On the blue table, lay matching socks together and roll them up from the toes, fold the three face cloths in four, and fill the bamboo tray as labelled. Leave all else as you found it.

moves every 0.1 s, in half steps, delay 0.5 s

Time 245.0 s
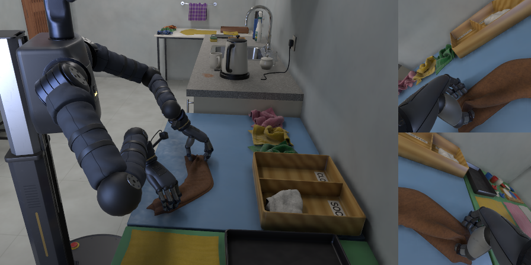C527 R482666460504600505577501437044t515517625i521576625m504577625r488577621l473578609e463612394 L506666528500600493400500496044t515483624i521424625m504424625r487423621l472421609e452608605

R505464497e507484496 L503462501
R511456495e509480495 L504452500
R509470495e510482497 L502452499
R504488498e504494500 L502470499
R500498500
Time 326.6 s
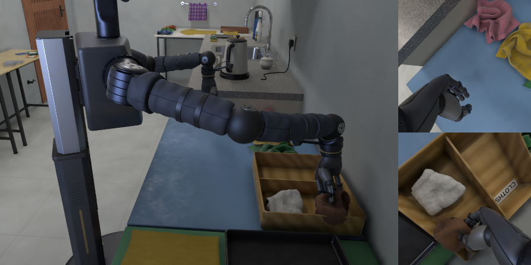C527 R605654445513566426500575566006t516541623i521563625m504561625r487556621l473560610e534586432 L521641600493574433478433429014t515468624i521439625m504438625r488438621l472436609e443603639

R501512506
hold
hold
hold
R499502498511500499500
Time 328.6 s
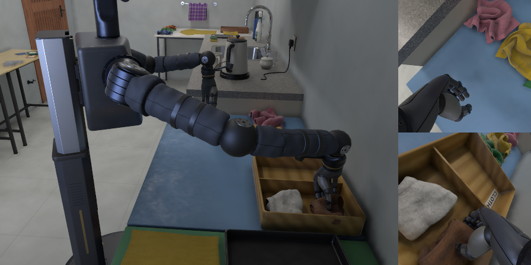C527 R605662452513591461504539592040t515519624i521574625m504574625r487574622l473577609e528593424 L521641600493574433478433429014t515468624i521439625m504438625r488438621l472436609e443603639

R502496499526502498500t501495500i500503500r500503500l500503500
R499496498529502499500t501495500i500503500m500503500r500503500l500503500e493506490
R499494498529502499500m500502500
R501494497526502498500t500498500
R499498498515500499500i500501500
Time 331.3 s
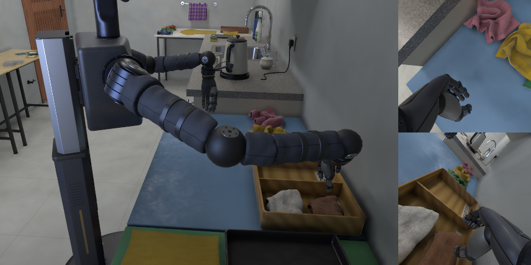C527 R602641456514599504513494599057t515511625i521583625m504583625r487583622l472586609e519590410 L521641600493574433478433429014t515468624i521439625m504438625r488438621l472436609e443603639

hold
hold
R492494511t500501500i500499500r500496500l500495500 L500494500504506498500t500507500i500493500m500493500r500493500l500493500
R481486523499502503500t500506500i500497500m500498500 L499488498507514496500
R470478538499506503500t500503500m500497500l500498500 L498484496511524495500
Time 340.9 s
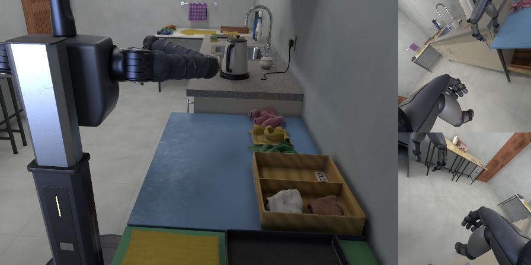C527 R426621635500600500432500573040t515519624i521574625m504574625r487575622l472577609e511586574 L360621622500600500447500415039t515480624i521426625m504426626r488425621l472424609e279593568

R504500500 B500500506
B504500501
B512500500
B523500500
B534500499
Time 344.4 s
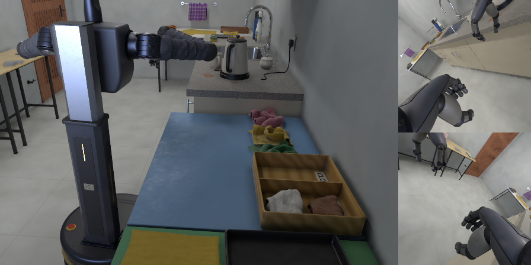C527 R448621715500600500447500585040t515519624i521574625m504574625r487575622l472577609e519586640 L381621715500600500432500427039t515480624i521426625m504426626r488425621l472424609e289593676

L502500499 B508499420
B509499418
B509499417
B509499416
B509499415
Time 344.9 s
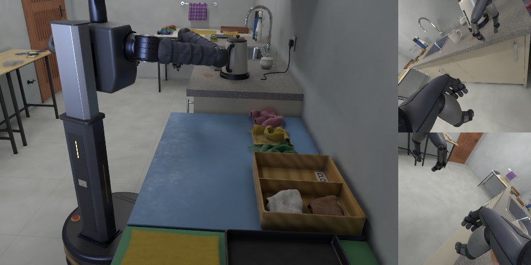C527 R481621700500600500472500596040t515519624i521574625m504574625r487575622l472577609e530586609 L417621718500600500415500448039t515480624i521426625m504426626r488425621l472424609e318593705

L499498498 B509499415
B509499415
B509499416
B509499417
B509499418
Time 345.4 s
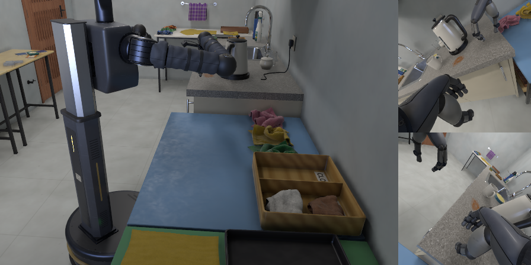C527 R514621671500600500503500600040t515519624i521574625m504574625r487575622l472577609e531586570 L458621709500600500403500477039t515480624i521426625m504426626r488425621l472424609e360593727

B508499421
B508499424
B508499427
B507499430
B507499433
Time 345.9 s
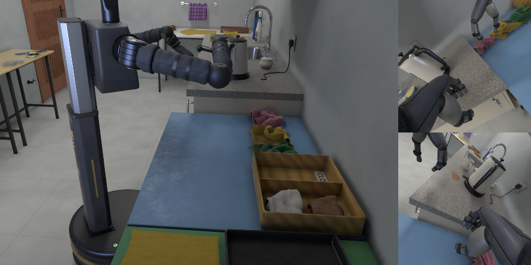C527 R536621634500600500535500594040t515519624i521574625m504574625r487575622l472577609e521586532 L495621687500600500400500509039t515480624i521426625m504426626r488425621l472424609e408593736

B507499437
B506499442
B505499447
B505499452
R499498503 B505499457
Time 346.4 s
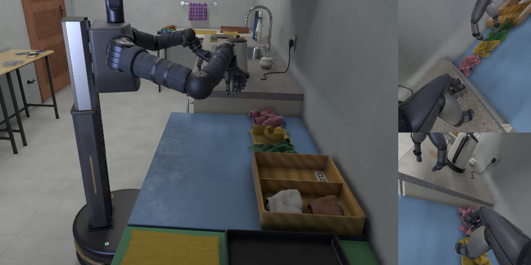C527 R544621597500600501559500581040t515519624i521574625m504574625r487575622l472577609e502586503 L520621659500600500407500536039t515480624i521426625m504426626r488425621l472424609e449593730

R499500503 L499500503 B504500463
B503500469
B502500474
B502500480
B501500486
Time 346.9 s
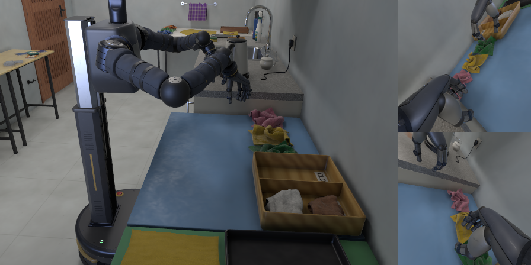C527 R544621569500600501575500566040t515519624i521574625m504574625r487575622l472577609e484586487 L533621634500600500417500555039t515480624i521426625m504426626r488425621l472424609e477593720

R501500502 L499500503 B501500492
hold
hold
hold
hold
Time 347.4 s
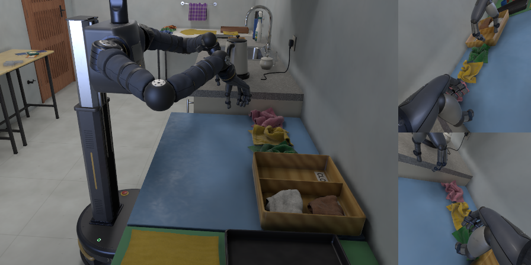C527 R542621558500600501580500560040t515519624i521574625m504574625r487575622l472577609e475586481 L536621625500600500421500561039t515480624i521426625m504426626r488425621l472424609e489593713

R508510503500502500500t500502500i500498500m500498500r500498500l500498500 L504502498i500501500m500501500r500501500l500501500
R519522506502506499500t500505500m500499500 L507506496
R531536511501508497500t500502500m500498500l500498500 L511512495
R539544514501510497500t500506499i500497499 L514514493500498500500
R540550513501510497500t500499500i500499500 L513516491t500499500
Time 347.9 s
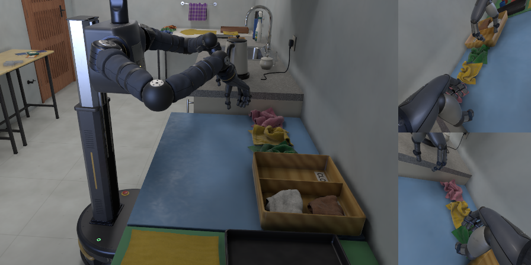C527 R542621558500600500580500560040t515519624i521574625m504574625r487575622l472577609e475586480 L536621625500600500421500562039t515480624i521426625m504426626r488425621l472424609e489593713

R540550513501512497500i500501500 L516518492
R539550514501512497500i500501501 L516520492500498500500
R539550514501512497500i500501500 L515522490
R538552512503512496500 L516522492
R536552513502510495500 L516522492500498500500m500501500r500501500l500501500
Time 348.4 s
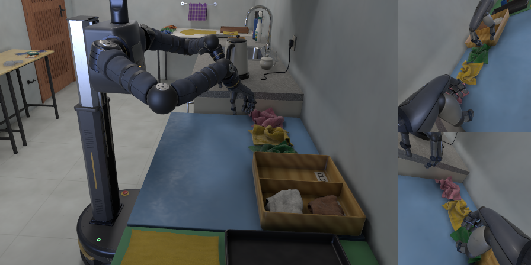C527 R552632561502600501585498553033t515524624i521571625m504572625r487573622l472575609e478591485 L540624623500600500421500561038t515480624i521427625m504427626r488426621l472424609e491595711

R536552513500510496500 L518524491t501495500i500502500m500502500
R539550514501510497500 L518526491500498500500t501500500i500499500m500501500
R539552514501508497500e516518537 L518530491500496500500t501500500i500501500
R537554515501508497500 L520530490499496498500t500502500
R526556511501506497500 L517528489499496498500
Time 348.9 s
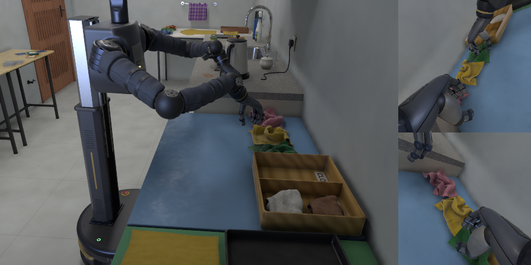C527 R562646565505600502590495544035t515522624i521572625m504572625r487573622l472575609e483599494 L544630621500600500420500560037t515479624i521427625m504427625r488427621l472425609e493598708

R514558506501504497500 L513526491500496500500
R507548501 L507520492500496500500
R503536501 L504512495
R500518500 L503506496
hold
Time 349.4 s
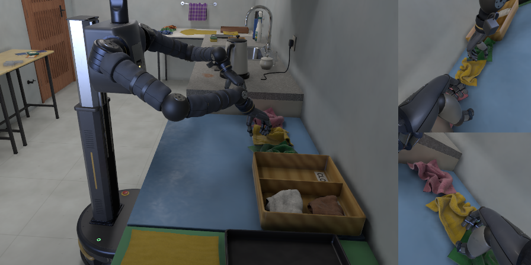C527 R571661569506600503593493537035t515522624i521572625m504572625r487573622l472575609e486605504 L549638618500600500418500557036t515479624i521428625m504428625r488427621l472425609e494602704

hold
hold
hold
R500500500
hold
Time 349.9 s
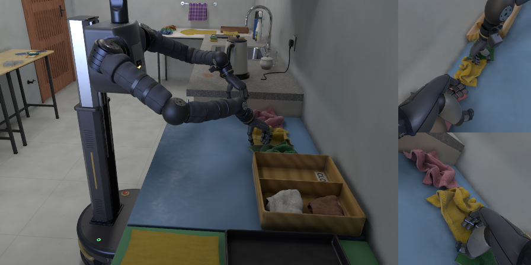C527 R572668569507600503593492537035t515522624i521572625m504572625r487573622l472575609e486609507 L550641617500600500417500556036t515479624i521428625m504428625r488427621l472425609e495604702

R500502500
R500504500
hold
R500502500
R500504500
Rt500499500
hold
L500500500
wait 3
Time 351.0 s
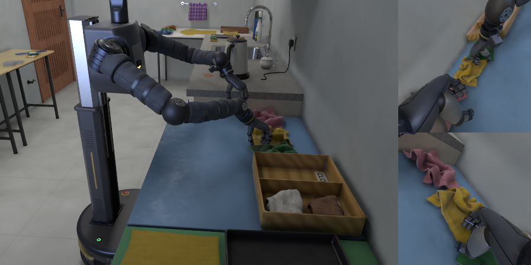C527 R572668569507600503593492537036t515521624i521572625m504572625r487573622l472575609e486609507 L550641617500600500417500556036t515479624i521428625m504428625r488427621l472425609e494604702

R500506500
Rt500504500i500496500m500495500r500495500l500496500
hold
Ri500496500m500495500r500495500l500495500
Rt500504500i500496500m500495500r500495500l500495500
Rt500504500i500496500m500495500r500495500l500494500
Rt500504500i500496500m500495500r500495500l500494500
R499506498t500504500i500496500m500495500r500495500l501494500
Rt500505500i500496500m500495500r500495500l501494500
R499508498t500505500i500496500m500495500r500494500l500494500
Rt500505500i500495500m500495500r500494500l500494500
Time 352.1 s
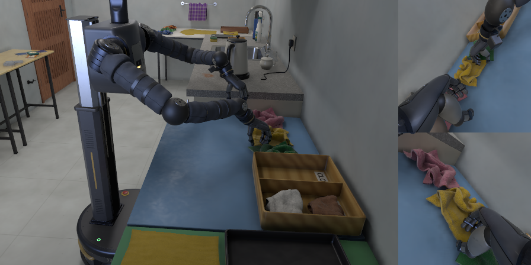C527 R572668569507600503593493537025t515525624i521566625m504565625r487565622l472568610e486609507 L550641617500600500417500556036t515479624i521428625m504428625r488427621l472425609e494604702

Rt500505500i500495500m500495500r500494500l500494500
Rt500505500i500495500m500495500r500494500l500494500
Rt500506500i500495500m500495500r500494500l500494500
Rt500506500i500495500m500495500r500494500l500494500
Rt500508500i500494500m500495500r501495500
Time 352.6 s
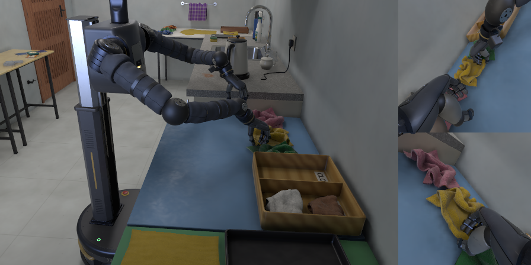C527 R572669569507600503593492537013t515530624i521560625m504557625r487557622l472558610e486609507 L550641617500600500417500556036t515479624i521428625m504428625r488427621l472425609e494603702

R499508498t500509499i500493499m500494499
R499508498t500505498i500492498m500498499
Rt501512497m500496498
Rt502521493i499490496m500494497
Rt503528490i498487495m501492497
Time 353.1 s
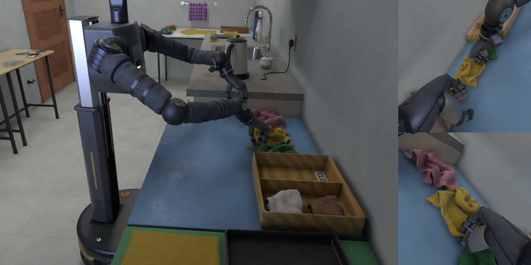C527 R572668569507600503593492537005t515533626i521556626m504552626r487549622l472550610e486609507 L550641617500600500417500556036t515479624i521428625m504428625r488427621l472425609e494604702

Rt503529489i498485494m501492496
hold
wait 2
R499496498
R498488496499502503500
R496478497
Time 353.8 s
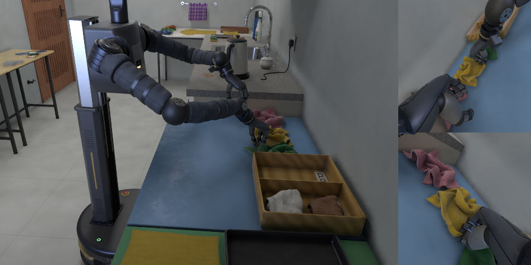C527 R572668569507600503593492537001t515536626i520553626m504551626r488547622l472549610e486609507 L550641617500600500417500556036t515479624i521428625m504428625r488427621l472425609e494604702

R495470498
R492466497
R490468498498500501500
R486470498
R482472496
R476476492500498500500
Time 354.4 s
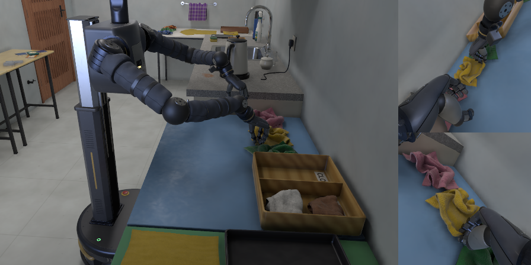C527 R571663569506600503593493536001t515536626i520554626m504551626r488547622l472549610e486607505 L550641617500600500417500556036t515479624i521428625m504428625r488427621l472425609e494604702

R473478491
R477484494
R482488496
hold
hold
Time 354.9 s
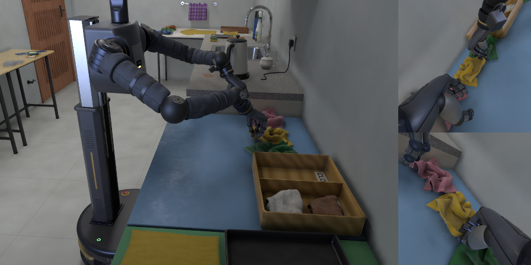C527 R567656568506600502593494537001t515536626i520554626m504551626r488547622l472549610e484605500 L550641617500600500417500556036t515479624i521428625m504428625r488427621l472425609e494603702

R498500501
hold
hold
hold
R492494497500498500500
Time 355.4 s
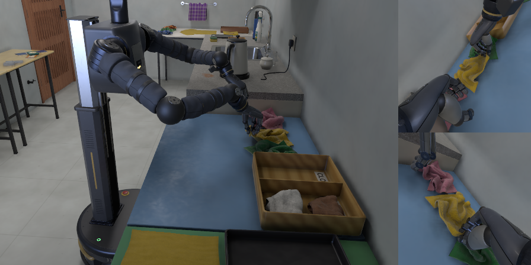C527 R563653566506600502593494537001t515536626i520554626m504551626r488547622l472549610e482604497 L550641617500600500417500556036t515479624i521428625m504428625r488427621l472425609e494603702

R482486496
R470478490
R462476488502498499500
R458478488e478486466
R455484487501498502500
R455490487
R455496487501498502500
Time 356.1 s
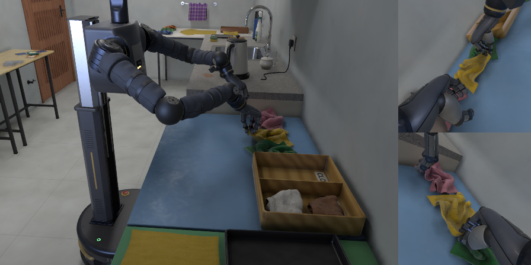C527 R559651565506600502592494538001t515536626i520554626m504551626r488547622l472549610e481603494 L550641617500600500417500556036t515479624i521428625m504428625r488427621l472425609e494604702

R455498487500498500500
R455500487
R455500487
R455500487
R462500488
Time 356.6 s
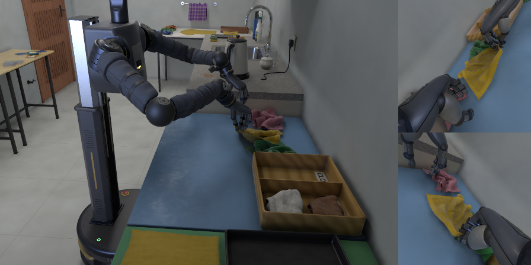C527 R546647561506600503591493540001t515536626i520554627m504551626r488547622l472549610e474601486 L550641617500600500417500556036t515479624i521428625m504428625r488427621l472425609e494603702

R473500491
R485500497
hold
hold
hold
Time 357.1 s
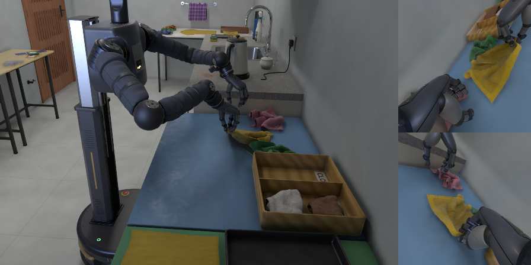C527 R536647558506600503591493540001t515536626i520554627m504551626r488547622l472549610e466601479 L550641617500600500417500556036t515479624i521428625m504428625r488427621l472425609e494603702

L495508491
L491518482499502498500
L486532473498504496500
L484540468497506495500
L483544466497506495500
L482548469498506496500
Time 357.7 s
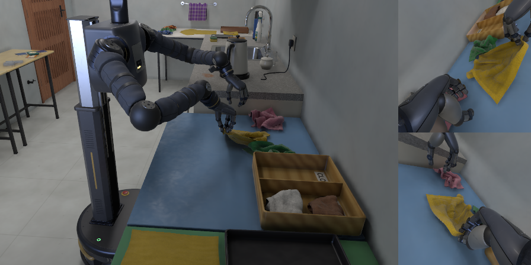C527 R534647558506600503591493540001t515536626i520554627m504551626r488547622l472549610e465601478 L550641616500600500417500556036t515479624i521428625m504428625r488427621l472425609e495604702

L482548469496504497500
L482548469496504497500
L487552475498504496500
L493552481
L495544489
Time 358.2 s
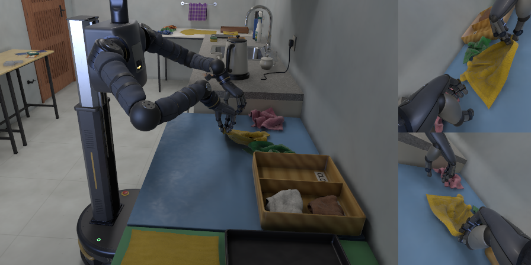C527 R534647558506600503591493540001t515536626i520554627m504551626r488547622l472549610e465601478 L546652608504600498420504560036t515479624i521428625m504428625r488427621l472425609e493611698

L495532496
L500516500
hold
L500500500
hold
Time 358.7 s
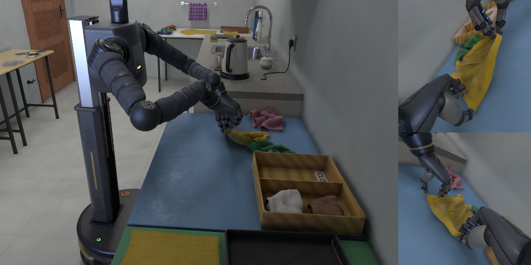C527 R534647558506600503591493540001t515536626i520554627m504551626r488547622l472549610e465601478 L543665602505600496422507562036t515479624i521428625m504428625r488427621l472425609e491618694

hold
L500500500
L500502500
hold
L500502500
L500502500
hold
L500502500
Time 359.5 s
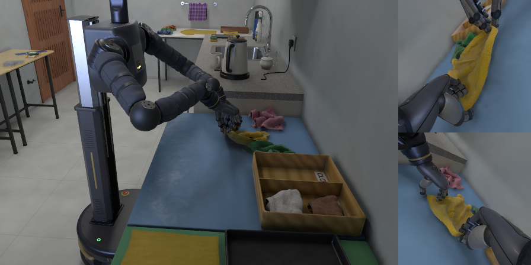C527 R534647558506600503591493540001t515536626i520554627m504551626r488547622l472549610e465601478 L543668602506600496421507562036t515479624i521428625m504428625r488427621l472425609e490619693

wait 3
L500504500
Lt500495500i500504500m500505500r500505500l500505500
hold
Li500504500m500505500r500505500l500505500
Lt500495500i500504500m500505500r500505500l500505500
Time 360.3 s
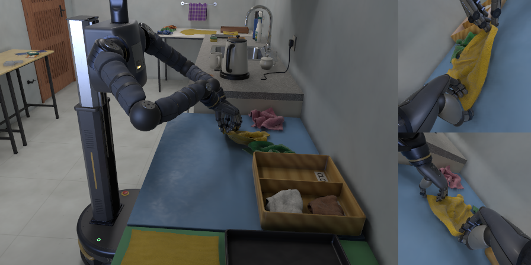C527 R534647558506600503591493540001t515536626i520554627m504551626r488547622l472549610e465601478 L543669602506600496421507562036t515479624i521428625m504428625r488427621l472425609e490620693

Li500504500m500505500r500505500l500505500
Lt500495500i500504500m500505500r500505500l500505500
Lt500495500i500504500m500505500r500505500l500505500
Lt500495500i500504500m500505500r500505500l500505500
Lt500495500i500504500m500505500r500505500l500505500
Lt500495500i500504500m500505500r500505500l500505500
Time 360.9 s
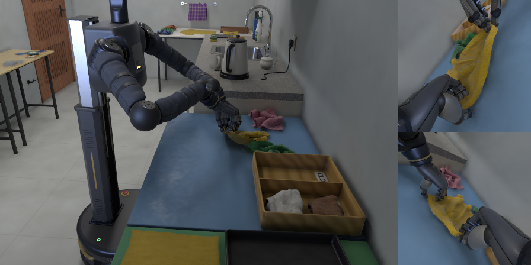C527 R534647558506600503591493540001t515536626i520554627m504551626r488547622l472549610e465601478 L543669602505600496422507562024t515474625i521434625m504435625r488435621l472433609e490620693

Lt500495500i500504500m500505500r500505500l500505500
Lt500494500i500505500m500505500r500505500l501505500
L498506501t499494500i500505500m500506500r500505500l501505500
Lt499494499i500505500m500506499r500505500l500505500
Lt499493499i500505500m500506499r500505500l500505500
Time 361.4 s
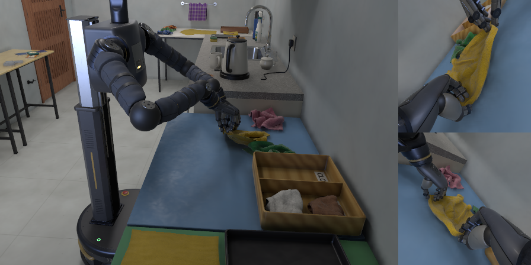C527 R534647558506600503591493540001t515536626i520554627m504551626r488547622l472549610e465601478 L543669602506600496422507562011t515467625i521440625m504442625r488442622l472441609e490620693

L499504503t499492499i500506499m500501499r500505500l500504500
Lt499496499i500507499r500503500
Lt500491497i500505498m501503499
L498506501t501483494i499509497m501506499
Lt502474490i498512495m501507497
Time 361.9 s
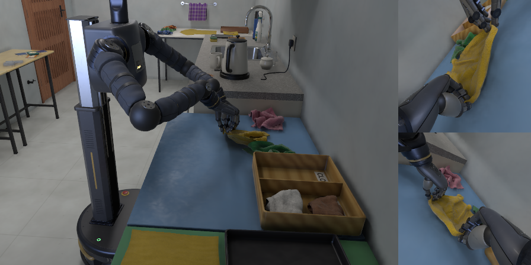C527 R534647558506600503591493540001t515536626i520554627m504551626r488547622l472549610e465601478 L543668602506600496422507562001t516463626i521446626m503448626r488451622l472449609e490620693

Lt502473489i498514494m501507496
hold
Lm500507497
hold
L501504502
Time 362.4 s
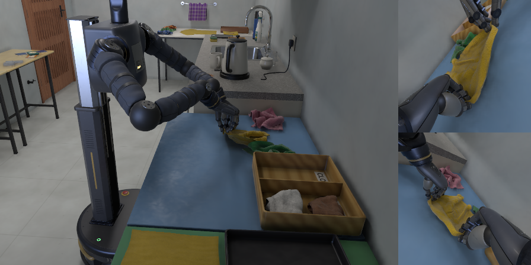C527 R534647558506600503591493540001t515536626i520554627m504551626r488547622l472549610e465601478 L543668602506600496422507562000t515462625i520447626m504449625r488453622l472451609e490620693

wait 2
L499504503500500500500
L499500503
R500500496 L501490502501500502500
R498498492499502503500 L500474500502500504500
R496494488498504505500 L496458497505500504500
R496492484496504506500 L492448497505502504500
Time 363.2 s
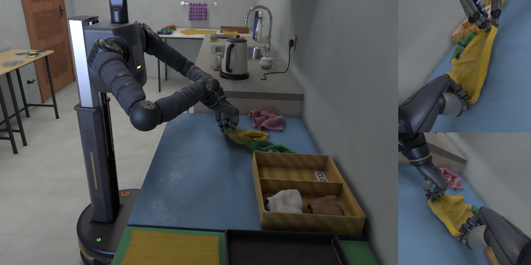C527 R534647558506600503591493540001t515536626i520554627m504551626r488547622l472549610e465601478 L543668602506600496422507562000t515462625i520446626m503450625r488453622l472451609e490620693

R494490483496504506500 L491444496503502505500
R494488483496502506500 L491444496503500505500
R492486484 L488446495505500504500
R490480485499502503500 L486448494
R486474485 L482448491
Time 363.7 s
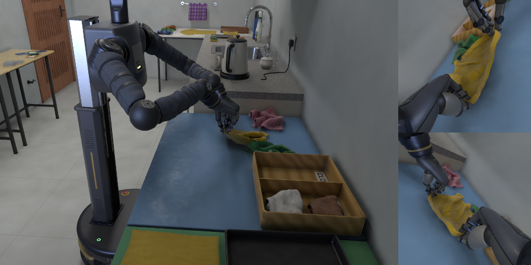C527 R533646555503600502592497538001t515536626i520554627m504551626r488547622l472549610e464600477 L542660602503600498422504562000t515462625i520446626m503450625r488453622l472451609e493616693

R483470484 L478448489
R479466486 L478448489e517480494
R478462484 L476450488e518480491
R477460485 L474450489e517482489
R475460486 L471452488
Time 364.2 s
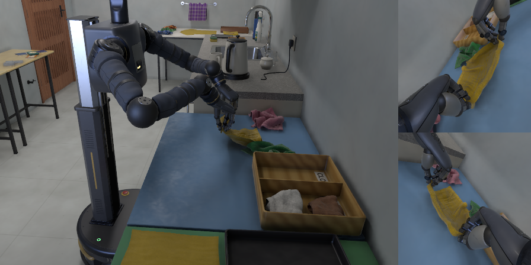C527 R530640550500600500593500536001t515536626i520554626m504551626r488547622l472549610e462596475 L538644600500600500422500562000t515462625i520446626m503450625r488453622l472451609e497612692

R475458486 L471452488
R475458486 L474452489
R473456487e480472483 L472454490
R470454486e477468482 L471454488
R469454487 L469456489
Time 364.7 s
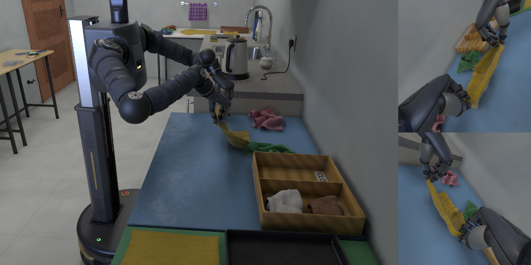C527 R524631547500600500593500536001t515536626i520554626m504551626r488547622l472549610e457591470 L532632597500600500422500562000t515462625i520446626m503450625r488453622l472451609e502607689

R467454488 L467456488
R464456487 L465458489
R464456487 L465458489
R462460488 L463460490
R463464490 L464464491e517474476
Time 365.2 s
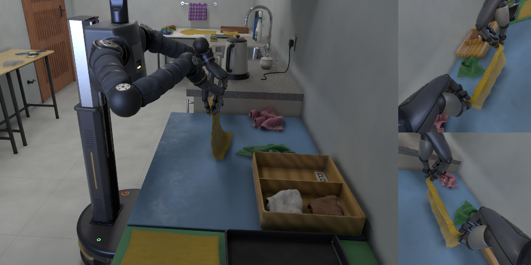C527 R516618542500600500593500536001t515536626i520554626m504551626r488547622l472549610e452584466 L523618593500600500422500562000t515462625i520446626m503450625r488453622l472451609e507602683

R470472493 L471472492e516470483
R479482495 L479482495e512476492
R492492497 L490492498
hold
hold
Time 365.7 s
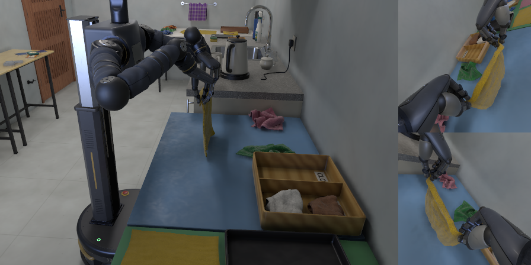C527 R506607539500600500593500536001t515536626i520554626m504551626r488547622l472549610e444578462 L513607590500600500422500562000t515462625i520446626m503450625r488453622l472451609e512597676

R500500500
hold
hold
hold
hold
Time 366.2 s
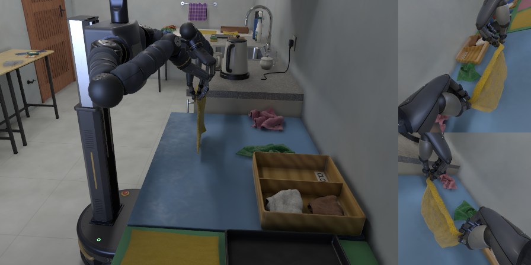C527 R504605539500600500593500536001t515536626i520554626m504551626r488547622l472549610e442576462 L511606590500600500422500562000t515462625i520446626m503450625r488453622l472451609e513593675

hold
hold
hold
hold
hold
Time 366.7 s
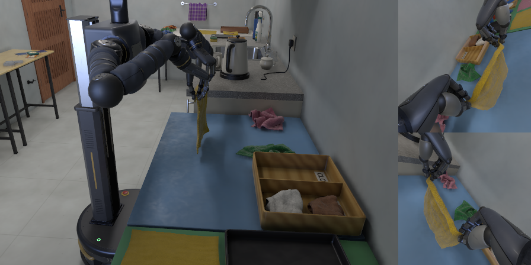C527 R504605539500600500593500536001t515536626i520554626m504551626r488547622l472549610e442576462 L512606590500600500422500562000t515462625i520446626m503450625r488453622l472451609e513594675

hold
hold
hold
hold
hold
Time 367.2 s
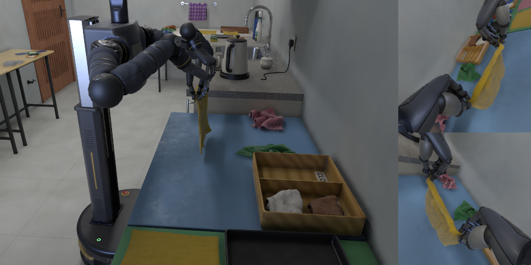C527 R504605539500600500593500536001t515536626i520554626m504551626r488547622l472549610e442576462 L512606590500600500422500562000t515462625i520446626m503450625r488453622l472451609e513594675

hold
hold
hold
hold
hold
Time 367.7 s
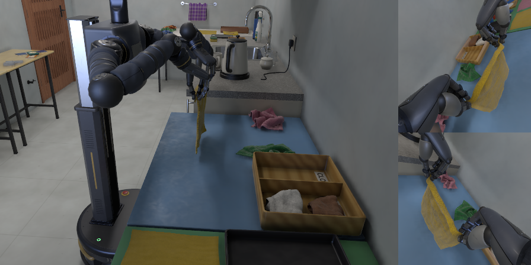C527 R504605539500600500593500536001t515536626i520554626m504551626r488547622l472549610e442576462 L511606590500600500422500562000t515462625i520446626m503450625r488453622l472451609e513594675

hold
hold
hold
hold
hold
